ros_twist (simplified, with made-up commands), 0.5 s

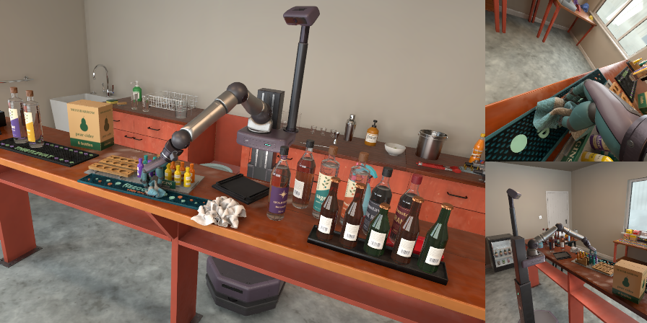R 738 -222 34, 0 0 -100, 54 -84 0, 20, tips 16 28 126, 21 63 126, 4 62 127, -13 61 122, -27 62 109. Base. Camera 1820 564 674, -88 -32 -35, -37 92 9

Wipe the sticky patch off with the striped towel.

twist: {linear: {x: 0.000, y: -0.001, z: 0.028}, angular: {x: 0.00, y: 0.00, z: 0.00}}
gripper: {position: 0.000}
thumb: {thumb_x: 0.005, thumb_y: 0.054, thumb_z: -0.022}
index: {index_x: -0.002, index_y: -0.029, index_z: -0.011}
middle: {middle_x: 0.001, middle_y: -0.018, middle_z: -0.006}
ring: {ring_x: 0.000, ring_y: -0.012, ring_z: 0.001}
little: {little_x: 0.000, little_y: -0.011, little_z: 0.000}
cmd_vel: {linear: {x: 0.000, y: 0.000}, angular: {z: 0.000}}
